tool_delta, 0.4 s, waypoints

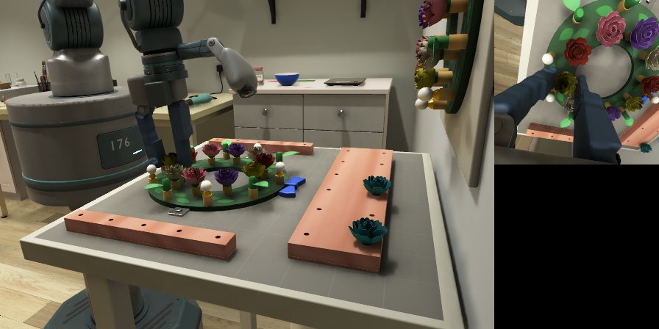R -119 183 600, 8 100 -3, 96 -9 -28, 33. Camera 1024, -2 31 95, 100 5 0

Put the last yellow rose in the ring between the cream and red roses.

R500499510500500501496
